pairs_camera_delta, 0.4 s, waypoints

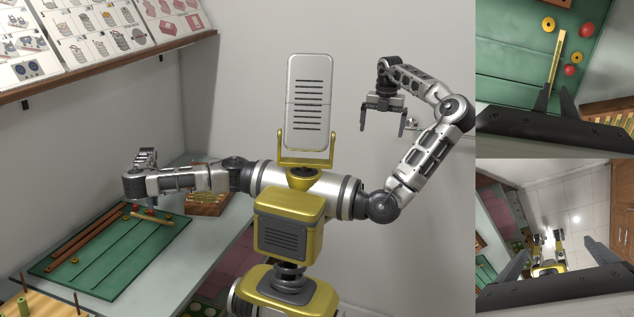R 467 -92 1434, 1 91 42, 90 18 -41, 110. L -328 178 1701, 1 90 43, 40 -40 83, 21. Base. Camera 960, -1 -91 -42

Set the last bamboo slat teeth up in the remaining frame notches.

R: position x=+1 y=+1 z=+0 | L: position x=-8 y=+24 z=+5 rotation rx=+0.0 ry=-0.1 rz=+0.2 grip=+1 | base forward=+0 left=+0 turn_left=+0.0
